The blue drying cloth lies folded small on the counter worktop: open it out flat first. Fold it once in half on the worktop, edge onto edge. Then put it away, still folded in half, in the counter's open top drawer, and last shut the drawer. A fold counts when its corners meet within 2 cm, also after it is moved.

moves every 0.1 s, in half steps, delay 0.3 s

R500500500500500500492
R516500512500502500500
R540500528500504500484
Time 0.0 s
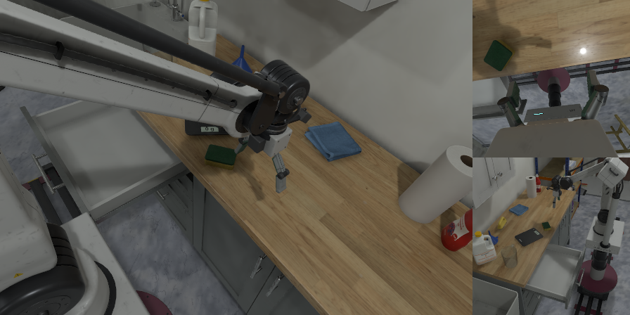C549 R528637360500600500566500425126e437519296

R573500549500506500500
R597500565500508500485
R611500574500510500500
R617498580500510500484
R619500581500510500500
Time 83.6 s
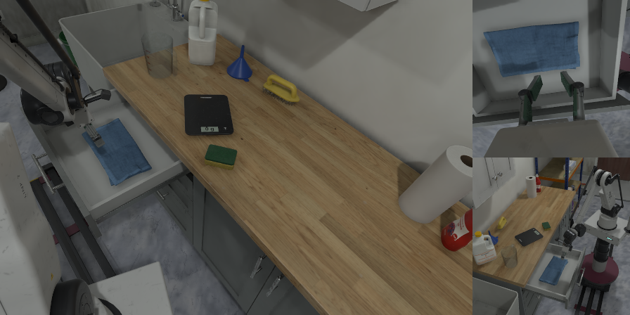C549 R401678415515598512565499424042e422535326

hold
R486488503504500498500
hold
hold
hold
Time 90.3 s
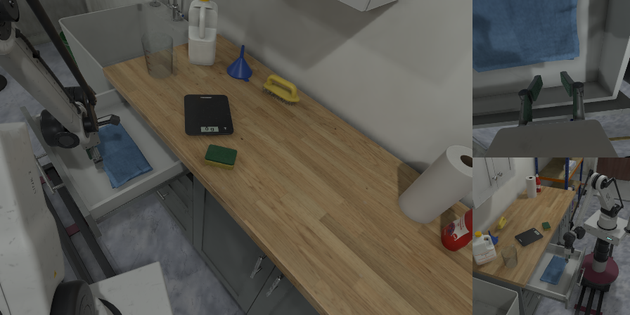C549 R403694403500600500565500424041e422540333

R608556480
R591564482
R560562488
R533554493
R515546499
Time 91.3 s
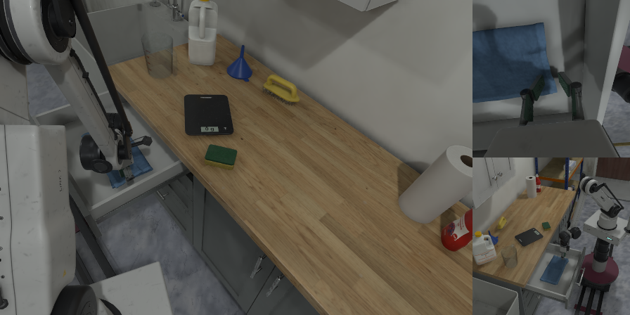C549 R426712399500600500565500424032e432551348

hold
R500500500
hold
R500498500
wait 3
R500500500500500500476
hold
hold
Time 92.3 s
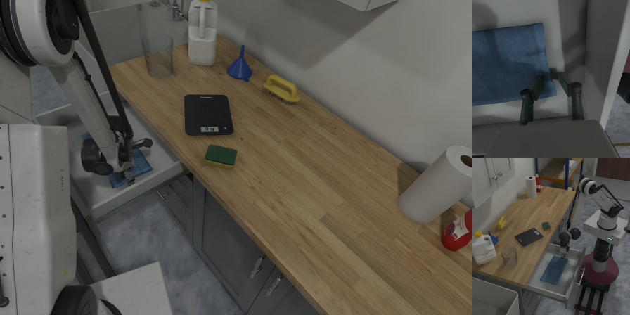C549 R426713399500600500565500424032e432551348

R500502500
hold
hold
hold
hold
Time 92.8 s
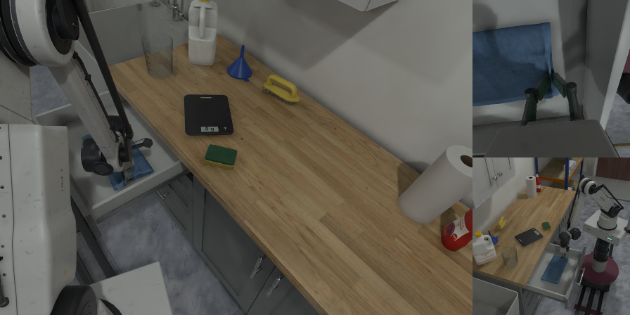C549 R426713399500600500565500424007e432551348

R497480504
R495460507
R490444510
R487442514
R490456510
R493474508
hold
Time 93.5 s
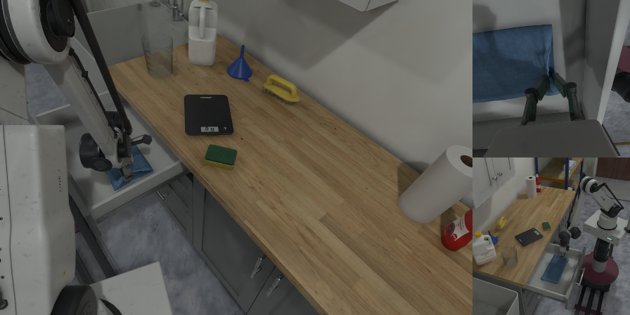C549 R426708400500600500565500424007e432548345

hold
R500498500
hold
R499502498
R496512497
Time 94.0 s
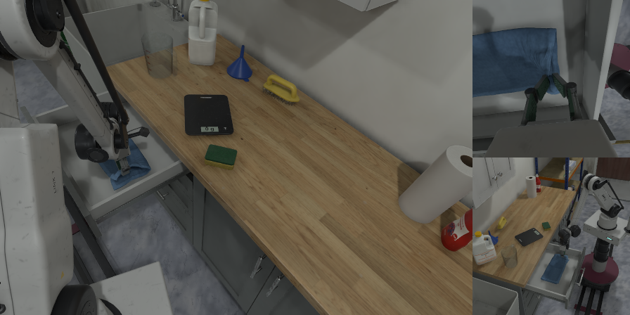C549 R424703402500600500565500424007e432544340

R493526495
R490534494
R489538492
R491538491
R492534493
R495526496
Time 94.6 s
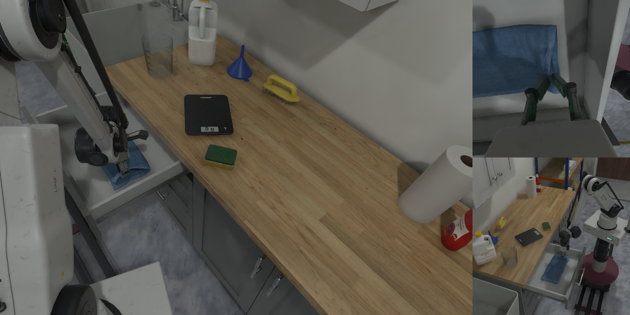C549 R423707401500600500565500424007e430547343

R496514497
hold
hold
hold
R498500501500500500516
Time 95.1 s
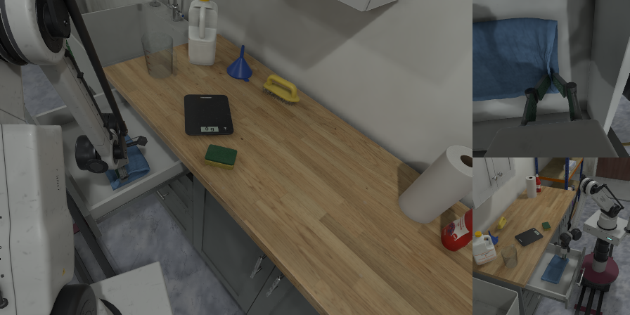C549 R422712400500600500565500424007e429550347

R496498502500500500534
hold
R494494501
R494480501
R490462503
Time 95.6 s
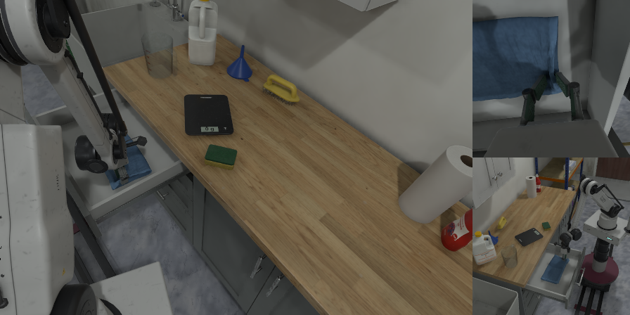C549 R422712400500600500565500424035e429550347

R474438512
R453420523
R430414534
R416418542
R417428543
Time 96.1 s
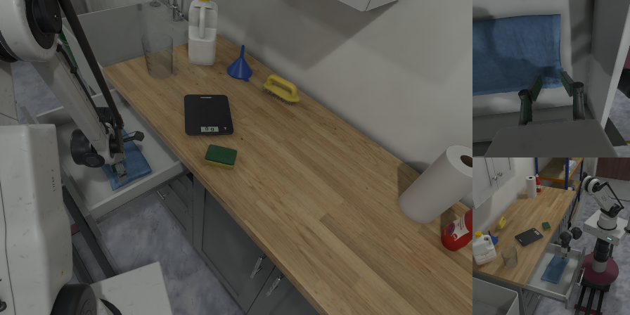C549 R418704401500600500565500424041e428545341

R425440539
R449460528
hold
hold
hold
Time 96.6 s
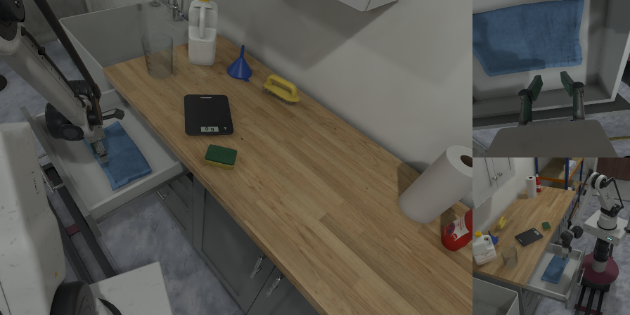C549 R405691408500600500565499424041e424540334

hold
R478476498506500494500
R456450494511500487500
R428424489518500479500
R407412485522500474500
R390422474527500469500
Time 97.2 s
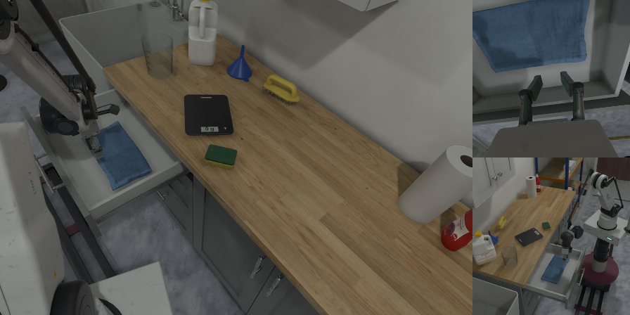C549 R401688409501600501565500424041e422538330

R375438459529500466500
R368464447531500465500
R364484440531498465500
R366502434531498465500
R370518434529500466500
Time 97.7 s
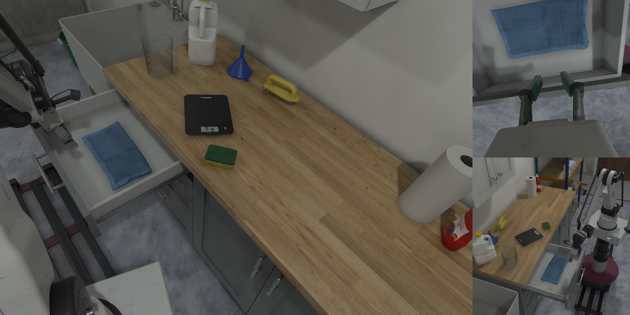C549 R382673404520597517565500424041e412532316

R385548440525500470500
R404580450518500479500
R432614464
R459636475
R477646483
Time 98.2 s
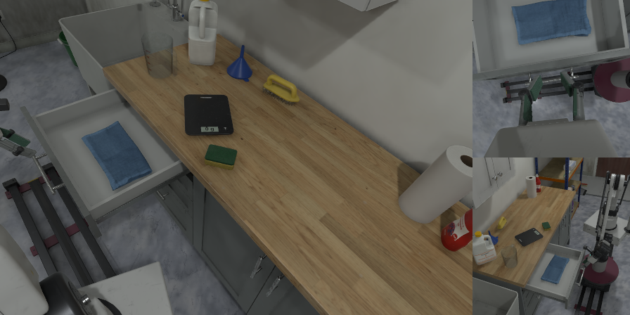C549 R357676392540585535566500424041e391540314

R491644491
R508616507
R528582521
R544544535
R557520546
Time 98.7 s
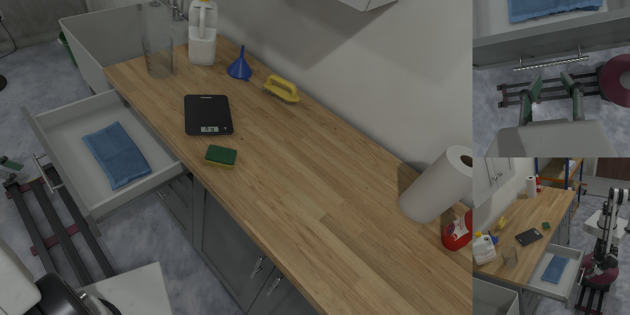C549 R350702388543582538566500425041e374558323

R571506559
R586502574
R602500586
R609500591
R610498593
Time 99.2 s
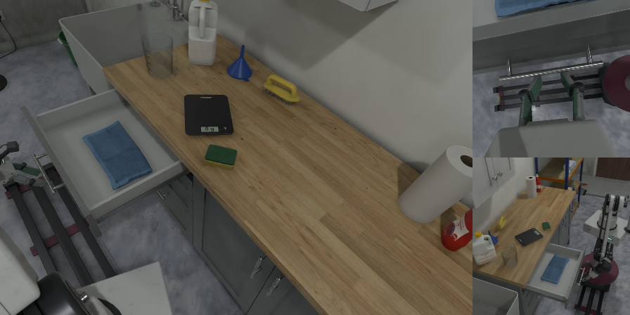C549 R357710394543582537566500425041e375562330

R610498593502500499500
R610498593
R612498592
R610498593
R612498592
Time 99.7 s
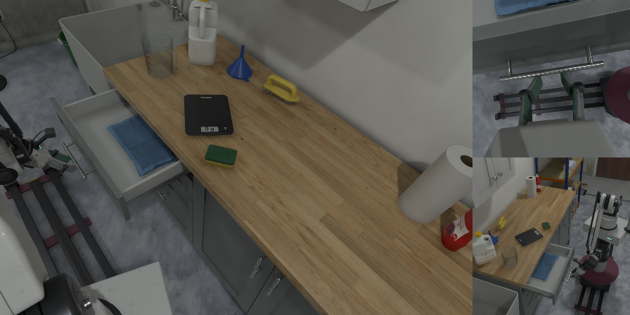C549 R379710413543582537566500425041e389562342

R609498591
R609498591
R609498591
R609498591
R605498588
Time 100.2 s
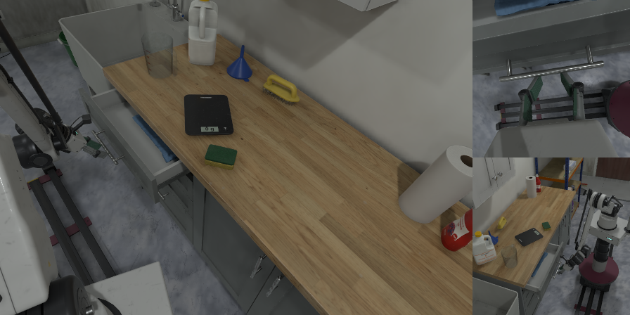C549 R398710429543582537566500425041e400563349

R596498580
R569498556
R540498531
hold
hold
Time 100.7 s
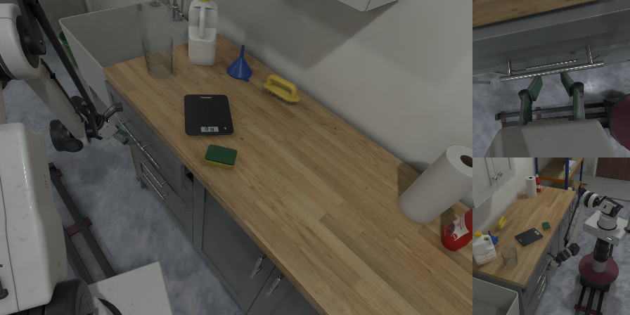C549 R420710448543582537566500424041e414567358

hold
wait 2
R504498503
R507498508
R510500510
R513500511
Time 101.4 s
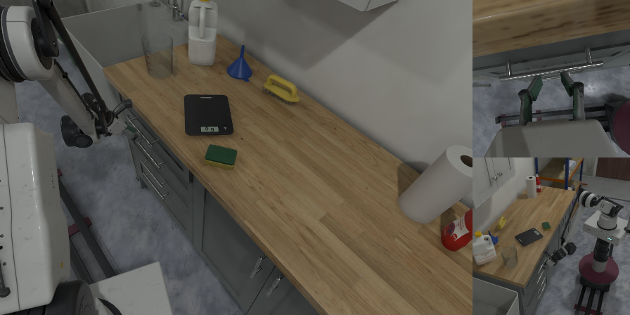C549 R423710451543582538566500425041e415567358

R512500509
R512500509
R513500511
R513500511
R513500511
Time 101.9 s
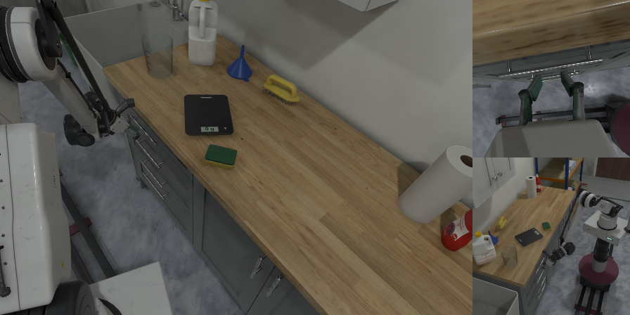C549 R425710453543582538566500425041e416567359

R513500511
R517500514
R500500500
hold
hold
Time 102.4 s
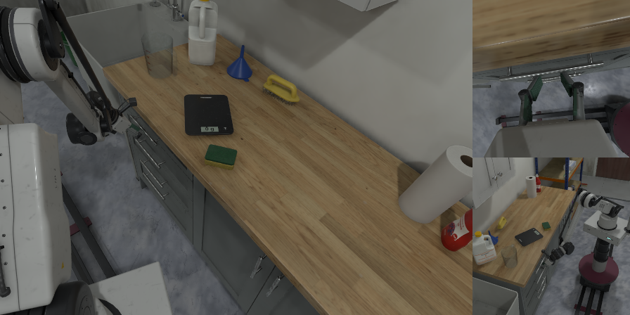C549 R426710453543582537566500425041e417568359

hold
hold
hold
R481492483
R457484464
R432464442
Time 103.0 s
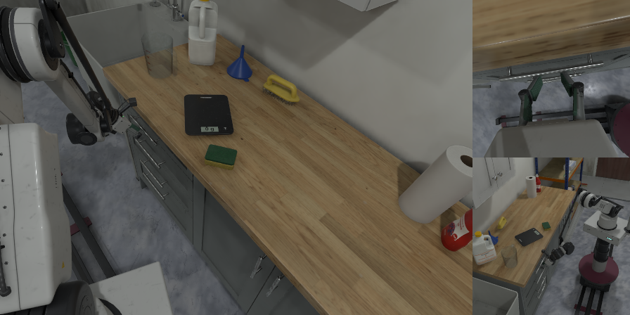C549 R426710453543582538566500425041e417568359

R416448430
R420438432
R432438442
R457454462
hold
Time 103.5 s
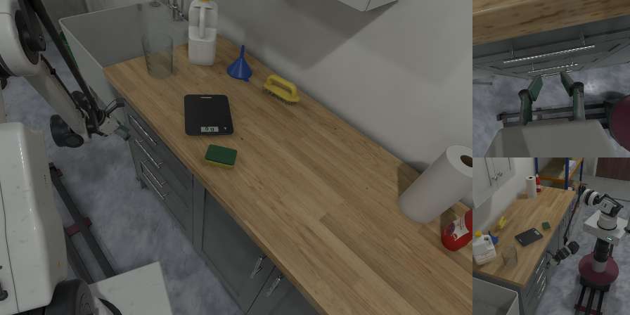C549 R415703444543582538566500425041e411560352

hold
hold
hold
hold
hold
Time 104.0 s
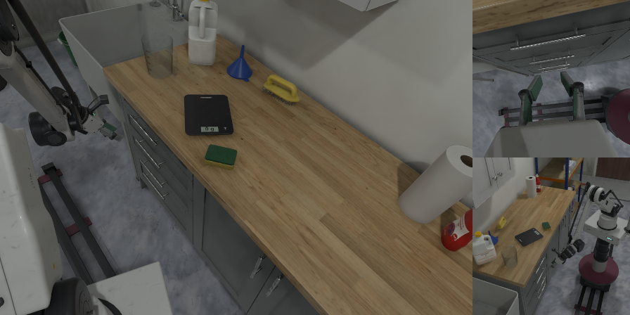C549 R409697439543582538566500424041e409556347

hold
hold
hold
hold
hold
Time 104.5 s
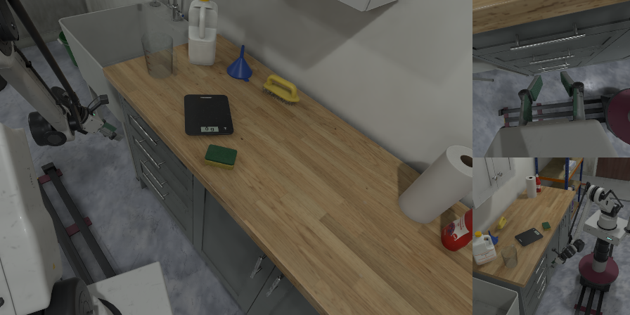C549 R409697439543582538566500424041e409555347

hold
hold
hold
hold
hold
